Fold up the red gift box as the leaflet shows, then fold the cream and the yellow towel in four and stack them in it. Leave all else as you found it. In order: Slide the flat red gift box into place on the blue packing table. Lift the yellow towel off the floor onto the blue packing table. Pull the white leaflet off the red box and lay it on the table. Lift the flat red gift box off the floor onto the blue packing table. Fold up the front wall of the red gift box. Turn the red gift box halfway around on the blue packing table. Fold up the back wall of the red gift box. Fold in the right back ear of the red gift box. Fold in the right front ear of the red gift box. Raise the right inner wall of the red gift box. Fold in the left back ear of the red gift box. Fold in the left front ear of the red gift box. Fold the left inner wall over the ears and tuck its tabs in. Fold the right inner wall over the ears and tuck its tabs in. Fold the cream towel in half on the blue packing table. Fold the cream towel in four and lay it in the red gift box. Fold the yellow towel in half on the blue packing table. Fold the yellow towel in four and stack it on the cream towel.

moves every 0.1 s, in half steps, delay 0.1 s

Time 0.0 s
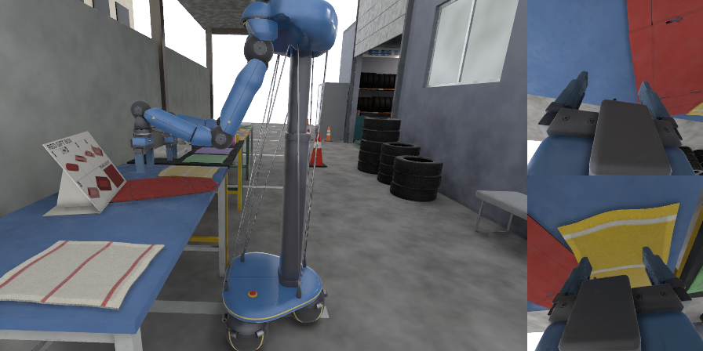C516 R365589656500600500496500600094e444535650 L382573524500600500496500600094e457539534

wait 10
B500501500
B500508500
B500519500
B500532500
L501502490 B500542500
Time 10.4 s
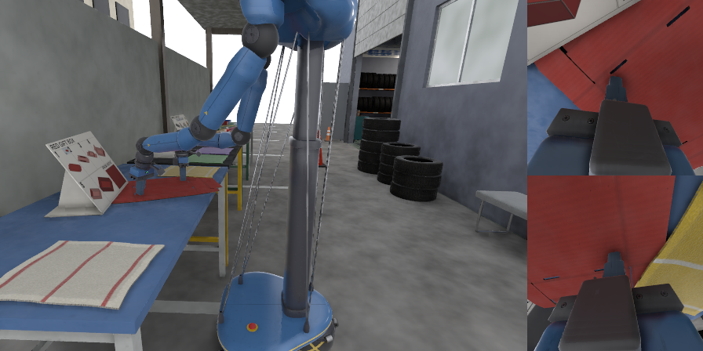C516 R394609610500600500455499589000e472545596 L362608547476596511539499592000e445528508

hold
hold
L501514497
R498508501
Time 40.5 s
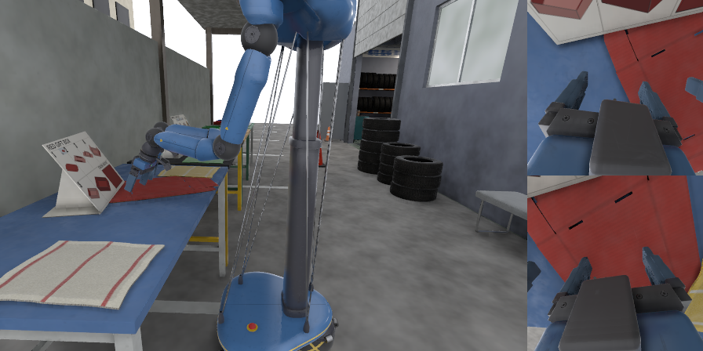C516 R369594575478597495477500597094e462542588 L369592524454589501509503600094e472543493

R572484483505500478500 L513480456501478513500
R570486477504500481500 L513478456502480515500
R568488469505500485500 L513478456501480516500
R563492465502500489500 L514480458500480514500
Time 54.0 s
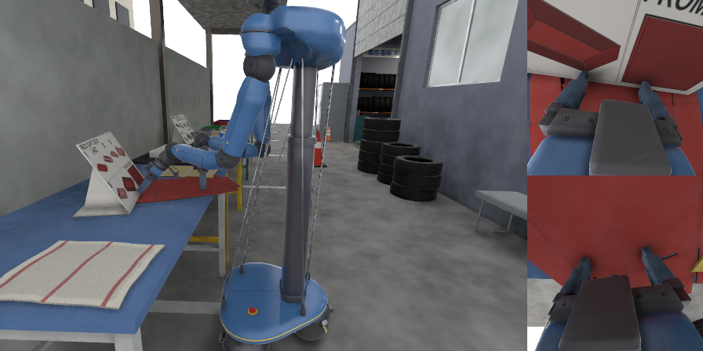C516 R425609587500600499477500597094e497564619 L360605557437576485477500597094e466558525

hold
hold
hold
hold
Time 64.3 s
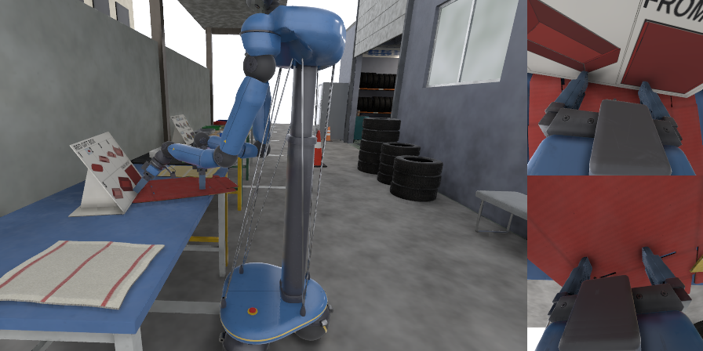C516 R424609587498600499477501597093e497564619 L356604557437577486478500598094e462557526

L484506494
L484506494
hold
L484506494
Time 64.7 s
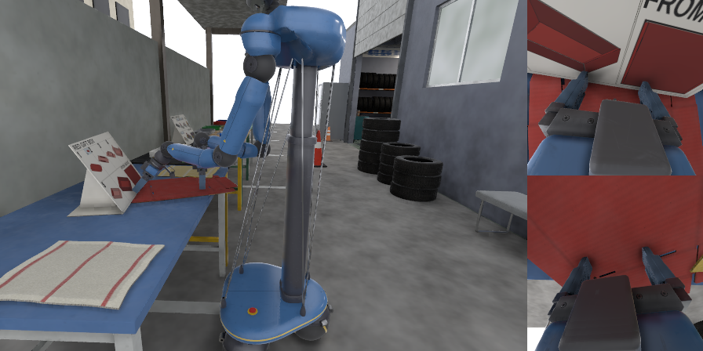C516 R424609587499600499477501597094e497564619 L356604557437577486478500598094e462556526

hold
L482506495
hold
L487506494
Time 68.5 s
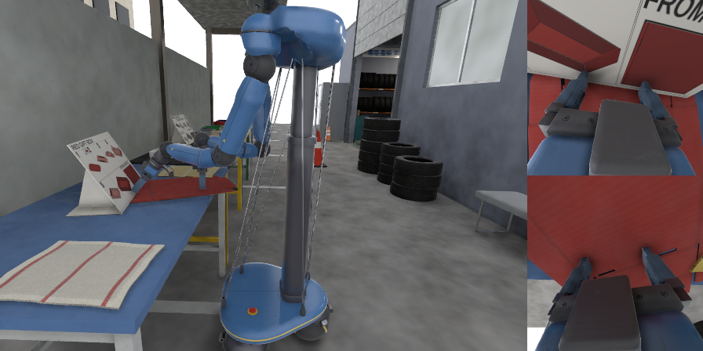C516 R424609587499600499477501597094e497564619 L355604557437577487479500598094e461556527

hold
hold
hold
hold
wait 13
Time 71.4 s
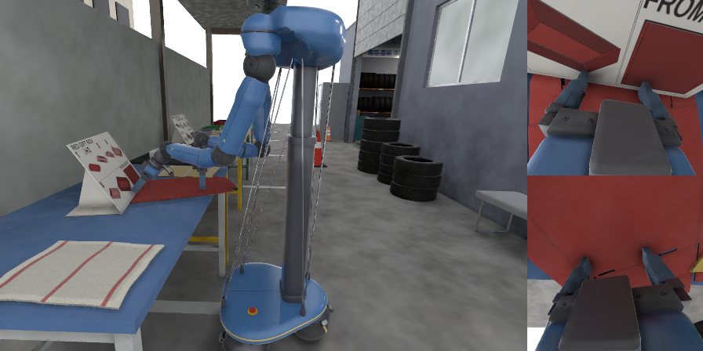C516 R424609587499600499477501597094e497564619 L354604557437577487479500598094e461556527

hold
hold
hold
hold
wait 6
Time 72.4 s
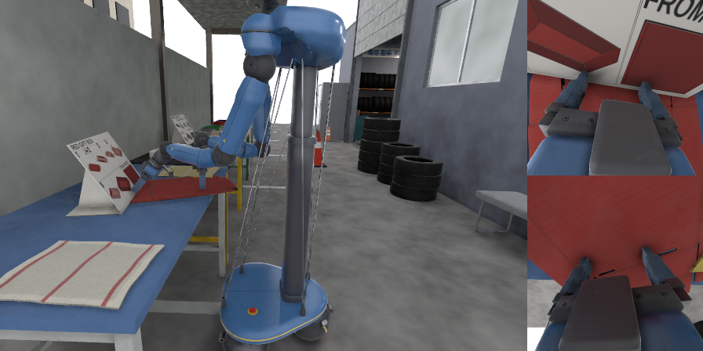C516 R424609587499600499477501597094e497564619 L354604557437577487479500598094e461556527

hold
hold
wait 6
R504506502 L499502491500496500460
R504500502 L510496486500496500460
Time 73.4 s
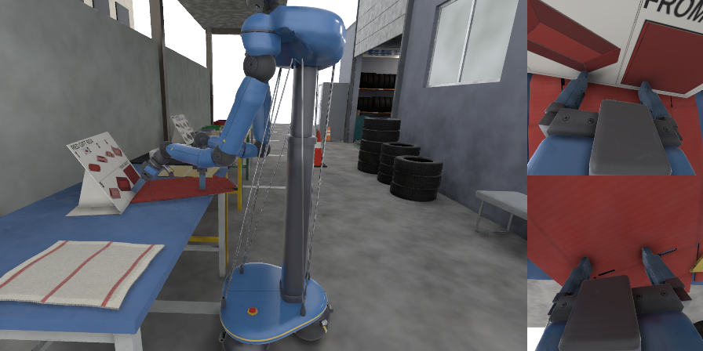C516 R424609587499600499477501597094e497564619 L354604557437576487479500598094e462556526

R503490501 L524492482499496498460
R503480501 L537486476497496499460
R501472502500500504500 L539484461498496501460
R499470503499500510500 L536486444500494500460
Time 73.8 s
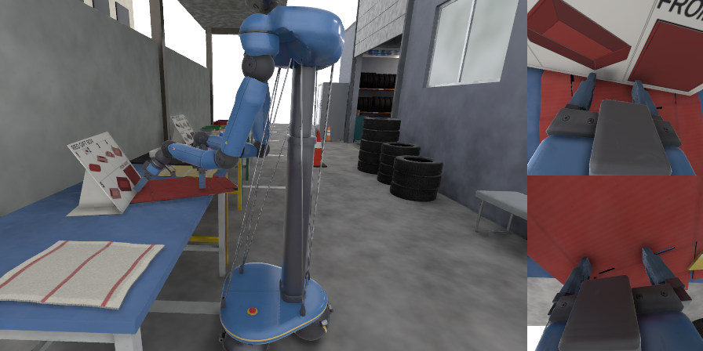C516 R425606587500600499477500597094e497564619 L360602552438577485477500597054e469560522

R499474503498500511500 L528490432500490500460
R499480506496500512500 L521494428500490500460
R497484507497500514500 L517496425500490500467
R499486506497500514500 L517496425500490500500
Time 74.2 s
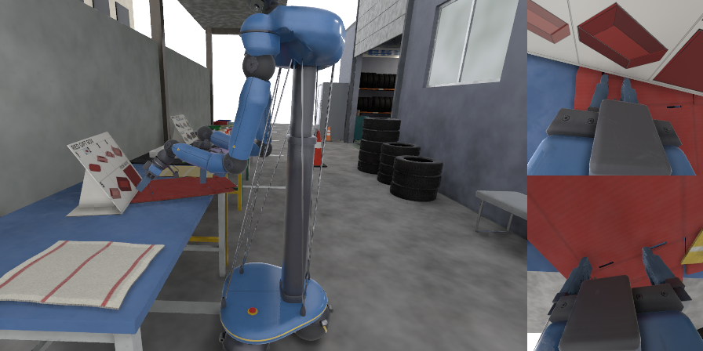C516 R425601588492600498477500597094e500564620 L365600539438577482471500596019e474562517

R500486504497500514500 L518494427500490500500
R500486504497500514500 L518494427498488501500
R499486506497500514500 L518494427498490501500
R499488506497500514500 L516494428500490500500
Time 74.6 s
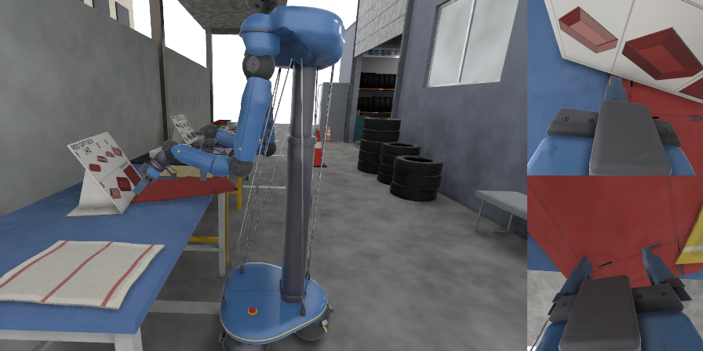C516 R424598589480598495477500597094e507563623 L370598521440576476463500593000e482563512

R498488504498500515500 L518494427499490498500
R499488506497500514500 L518496427499490498500
R500488504497500514500 L518494427500490500500
R500486504497500514500 L517494430498490501500
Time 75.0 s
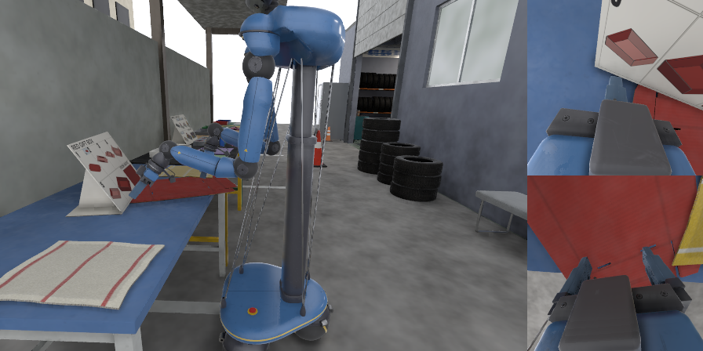C516 R424595591470595493477500597094e513561626 L373597505443577472456500590000e486564509

R500488504496500512500 L515496438498490501500
R499490506498500511500 L513496449500492500500
R499494503500500507500 L509496461500494500500
R498496501499500506500 L506498472
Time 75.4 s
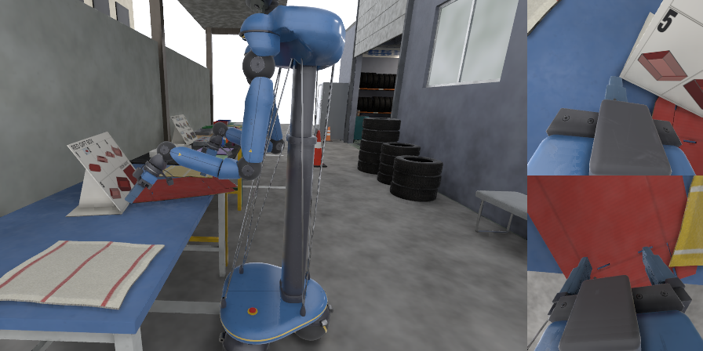C516 R424592591461592491477500597094e517560628 L377596492444577468451500587000e488564508

L505500485
L502500496
hold
hold
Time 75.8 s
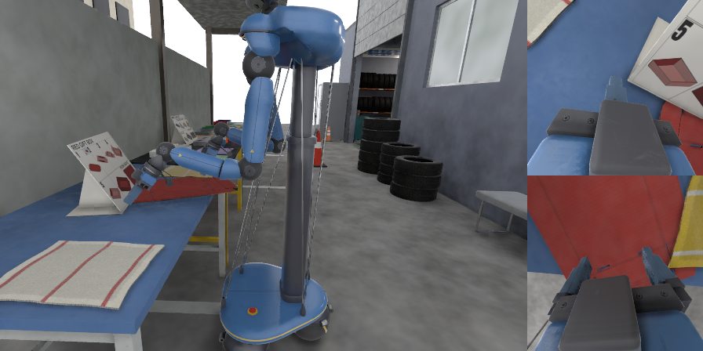C516 R424592592460591490477500597094e518559628 L377596489444577468450500587000e489564508

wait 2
R501500502
L499500503
hold
L500500500
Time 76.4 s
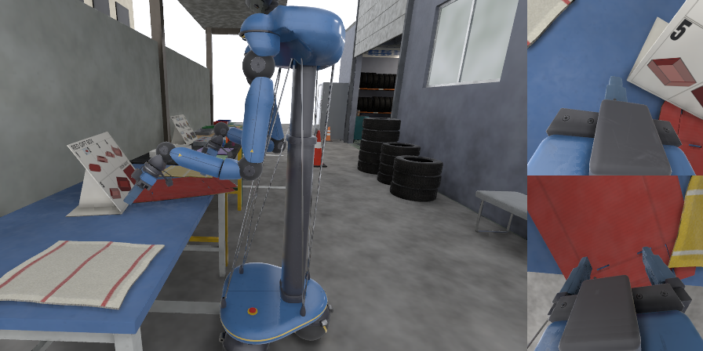C516 R424592592460591491477500597094e518559628 L377596489444577468450500587000e489564508

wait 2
B499501499
B496504494
B490511485
B483518475
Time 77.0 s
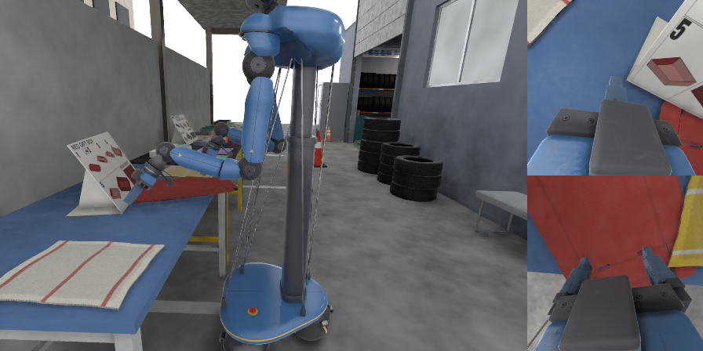C516 R425592592460591491478500598094e522559626 L377596490444577468451500587000e490564507

B477524467
B473529461
B470533456
B468535452
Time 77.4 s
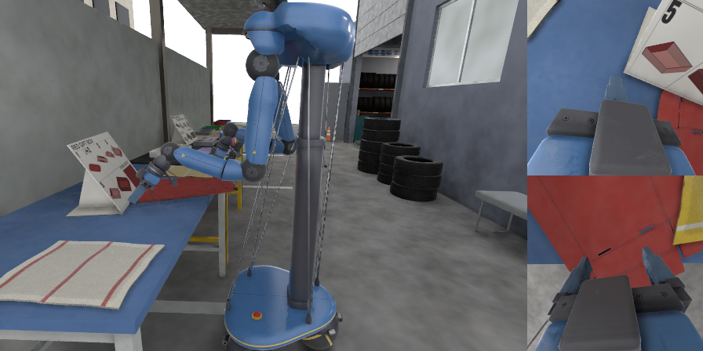C516 R440592590459591495489500599094e541559613 L381596494441576474461500592000e495564498

B468536451
B469536451
B470534454
B473530459
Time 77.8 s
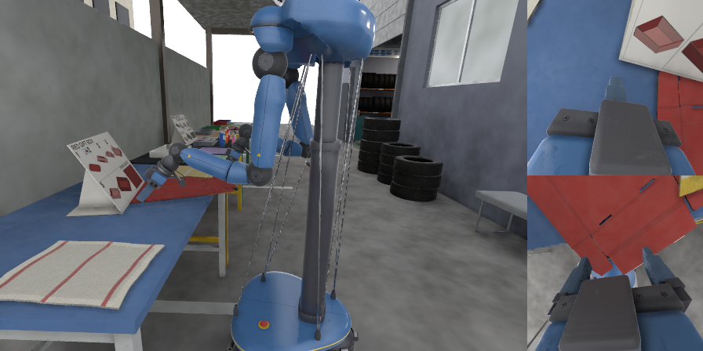C516 R459592585459591502504500600094e562559592 L387596498438576484475500597000e500564486

B477525464
B481520471
B487514480
B493507490
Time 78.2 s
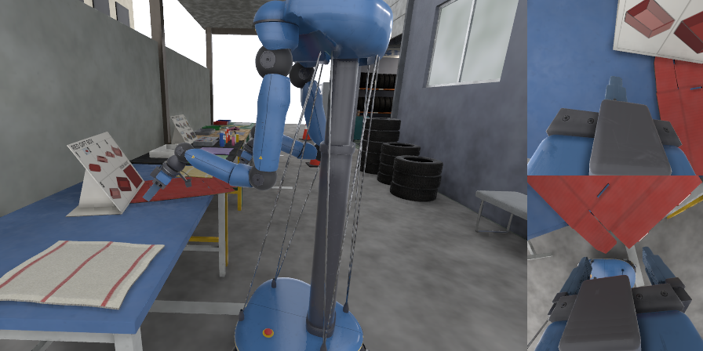C516 R472592579459591506514500599094e574559579 L391596501436576490485500599000e502564478

hold
hold
hold
hold
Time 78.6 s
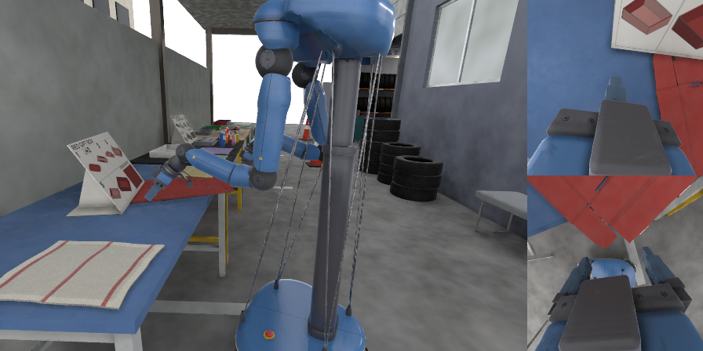C516 R473592579459591506515500599094e574559578 L391596502436577491486500599000e502564478

hold
hold
hold
hold
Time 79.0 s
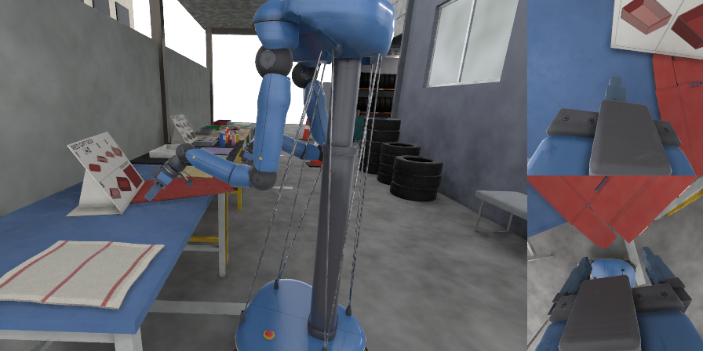C516 R473592579459591506515500599094e574559578 L391596501436577491486500599000e502564478

hold
hold
hold
hold
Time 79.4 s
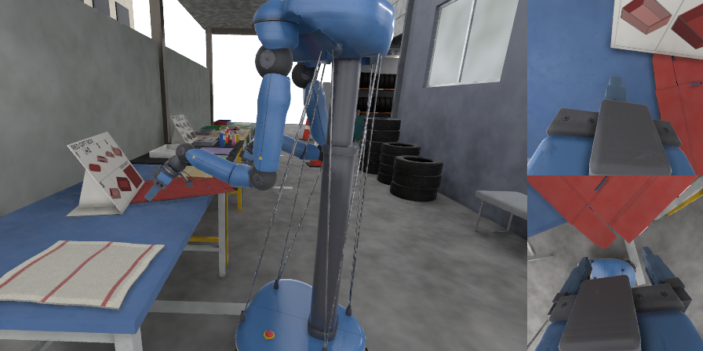C516 R473592579459591506515500599094e574559578 L391596502436577491486500599000e502564478

hold
hold
hold
R499500498502496503500 L498500501
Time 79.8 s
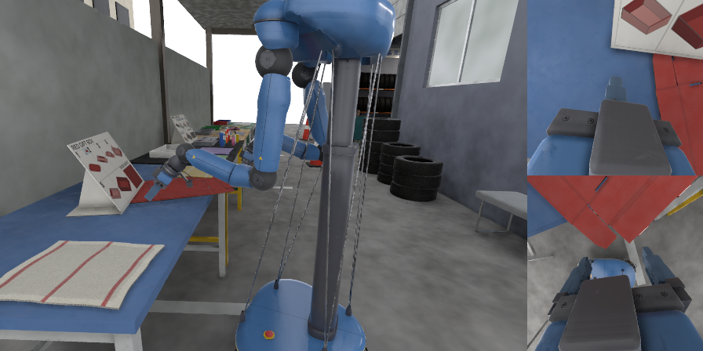C516 R473592579459591506515500599094e574559578 L391596502436577491486500599000e502564478

R498502497506492506500 L497500499
R498504497508486509500 L494502499
R497506495509482511500 L492504498
R496508493511476514500 L490504499
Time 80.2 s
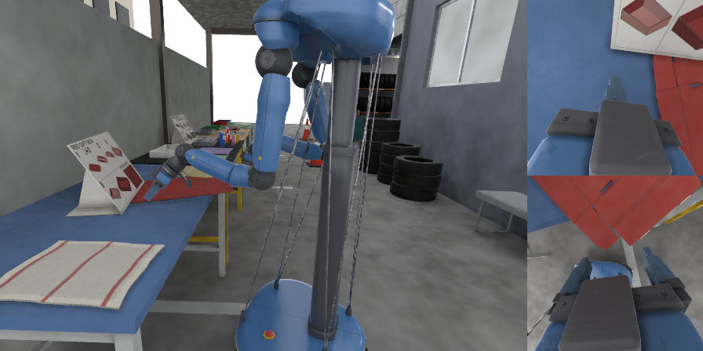C516 R472593578453588507505495600094e578558579 L390597501436577491486500599000e501564478

R494508490515472516500 L488504500500498500500
R495508489518472517500 L487502501
R495508492519472519500 L487504501
R495508492516472518500 L487504499
